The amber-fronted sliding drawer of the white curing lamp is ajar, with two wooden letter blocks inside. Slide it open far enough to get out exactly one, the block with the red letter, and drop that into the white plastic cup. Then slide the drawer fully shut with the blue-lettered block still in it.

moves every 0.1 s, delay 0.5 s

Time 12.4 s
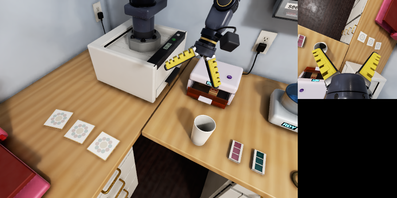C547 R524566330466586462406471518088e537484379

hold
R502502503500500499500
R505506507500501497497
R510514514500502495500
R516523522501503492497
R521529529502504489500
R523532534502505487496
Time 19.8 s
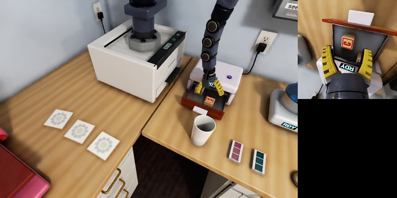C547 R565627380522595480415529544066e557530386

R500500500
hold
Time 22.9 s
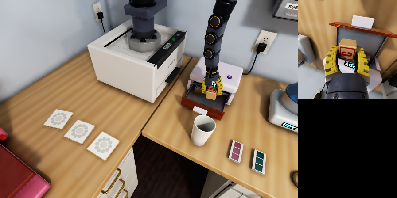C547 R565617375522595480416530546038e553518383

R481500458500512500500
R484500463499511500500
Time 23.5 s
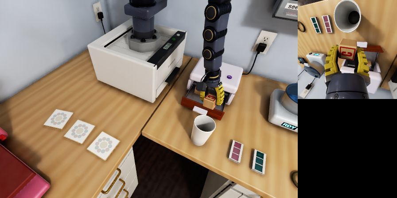C547 R552608348517596476430529565038e537513366

hold
hold
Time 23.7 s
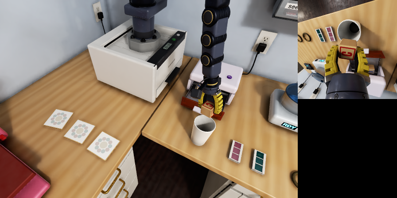C547 R549608341515595474435529570038e535514364

hold
R500504497503500502500
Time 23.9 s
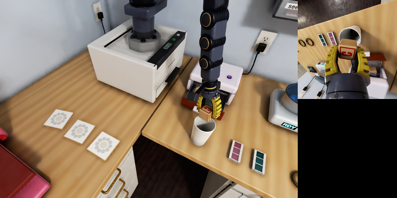C547 R548608338514595474437529572038e534514363

R501508495505500504500
R501513496505500504500
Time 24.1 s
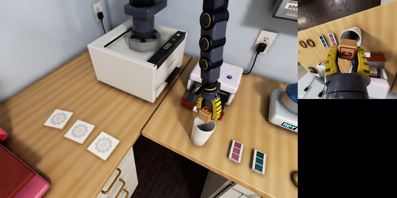C547 R548608338514595473437529572038e534514363

R502516497504500503500
R501516499
R501512500501500501522
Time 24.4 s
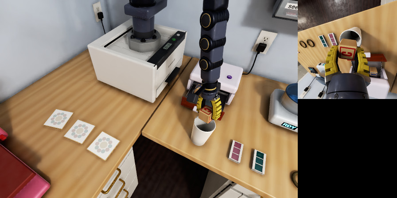C547 R548609338514596474437529572038e535514362

hold
R500501500
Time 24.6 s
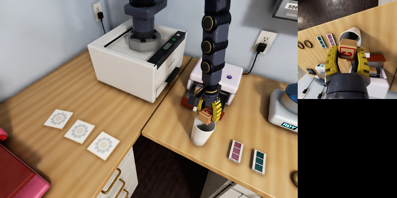C547 R548611337510597478436523573038e536517361

hold
hold
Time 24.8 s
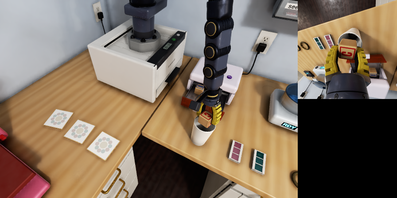C547 R549615336508598481436520574038e536521360

hold
R500495503500499500500
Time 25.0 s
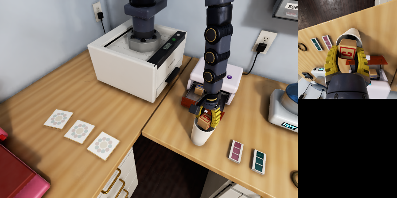C547 R549617336508598481436519574049e537522360

R500491508499498500485
R500490516498494499500
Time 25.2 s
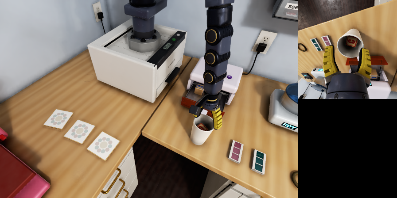C547 R549617336508598481436519574059e537522360

R500491523498489497475
R500497527497485497500
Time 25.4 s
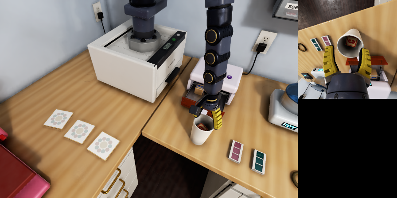C547 R549617336508598481436519574059e537522360

R501503527496483497483e489501506
R502512525496484497500
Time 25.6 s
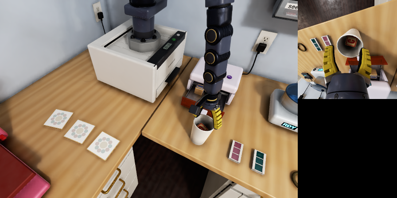C547 R549616337508598481435519574059e537520361

R501522524496485497500
R501531515497489498500
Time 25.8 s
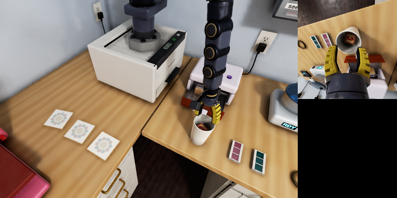C547 R549613341510597480431522569042e536517363

R501538508498495499500
R499541504
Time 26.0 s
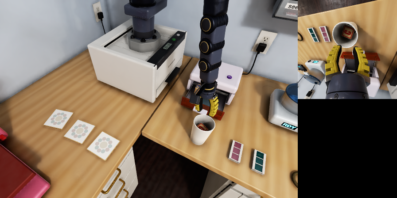C547 R549613348517596479422526558019e534517364

R499538501
R502528504
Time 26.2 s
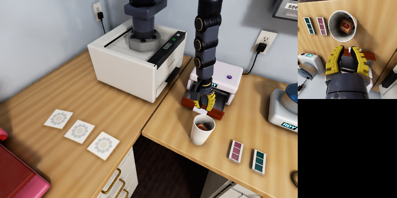C547 R549616352520596478418528550018e532522365

R505517508
R507507512
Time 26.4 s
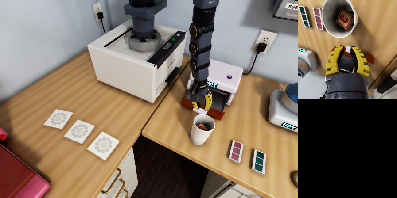C547 R549624355522595478415530544018e533530365

R507503515501500500500
R510501520503499498500
